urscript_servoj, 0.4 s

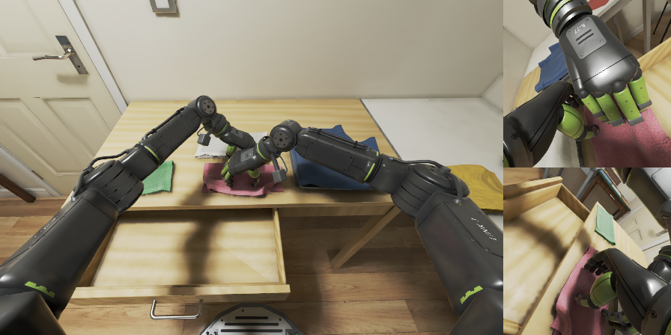R joints 67 23 -78 85 88 -56 -37, 485 30 831, 7 4 -100, 1 100 4, 54, tips 15 12 124, 21 81 125, 4 81 125, -13 81 121, -28 84 110. L joints 66 12 -59 50 92 -77 -62, 566 28 829, -7 -3 -100, 1 100 -3, 53, tips 15 -13 125, 21 -81 126, 4 -82 125, -13 -82 122, -27 -84 109. Torso joints 380. Base. Head 0 49. Camera 102 0 1346, 66 0 -75, 0 -100 0
servoj([1.1707, 0.4013, -1.3528, 1.4821, 1.5330, -0.9712, -0.6498]) # right
rq_move(112) # right
set_thumb([0.015, 0.012, 0.124]) # right
set_index([0.021, 0.081, 0.125]) # right
set_middle([0.004, 0.081, 0.125]) # right
set_ring([-0.013, 0.081, 0.121]) # right
set_little([-0.028, 0.084, 0.110]) # right
servoj([1.1503, 0.2173, -1.0282, 0.8706, 1.6032, -1.3424, -1.0902]) # left
rq_move(113) # left
set_thumb([0.015, -0.013, 0.125]) # left
set_index([0.021, -0.081, 0.126]) # left
set_middle([0.004, -0.082, 0.125]) # left
set_ring([-0.013, -0.082, 0.122]) # left
set_little([-0.027, -0.084, 0.109]) # left
set_torso([0.380])
set_base([0.000, 0.000, 0.0000])
set_head([0.0014, 0.8516])

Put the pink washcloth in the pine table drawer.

servoj([1.1611, 0.3983, -1.3549, 1.4733, 1.5304, -0.9647, -0.6587]) # right
set_middle([0.004, 0.082, 0.125]) # right
set_ring([-0.013, 0.082, 0.121]) # right
set_little([-0.027, 0.084, 0.110]) # right
servoj([1.1413, 0.2183, -1.0287, 0.8734, 1.6003, -1.3362, -1.0936]) # left
set_base([0.000, 0.000, -0.0001])
set_head([-0.0004, 0.8516])
